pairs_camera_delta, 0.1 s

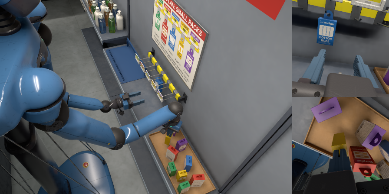R 134 203 1245, -4 65 76, 89 37 -27, 2. L -33 1 1395, 93 -25 27, 36 71 -60, 58. Base. Camera 1988, 4 -65 -76

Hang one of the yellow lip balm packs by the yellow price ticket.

R: position x=-34 y=-20 z=+9 rotation rx=+0.4 ry=-5.9 rz=-6.9 grip=-2 | L: position x=-14 y=+49 z=-19 rotation rx=-0.1 ry=+1.6 rz=+1.9 | base forward=+0 left=+0 turn_left=+0.0
